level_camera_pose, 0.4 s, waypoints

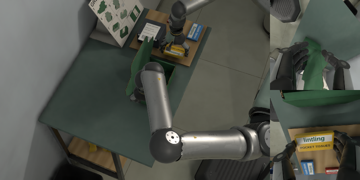R 123 1519 1115, 0 100 0, -92 0 40, 100, tips 0 -60 146, 23 57 147, 0 58 147, -23 58 147. L -25 1356 750, -2 98 20, -99 0 -11, 36, tips 0 28 145, 23 -26 146, 0 -26 146, -23 -26 146. Base. Camera 2371, -4 86 51, 100 5 0
R531880529500600500408500540100t500500500i500500500m500500500r500500500 L494839438498598520401500489036t500500500i500500500m500500500r500500500 B500500500

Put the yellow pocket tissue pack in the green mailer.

R529855522500600500407500536085t500516501i500490501m500491501r500490501 L494839437498598520401500489036
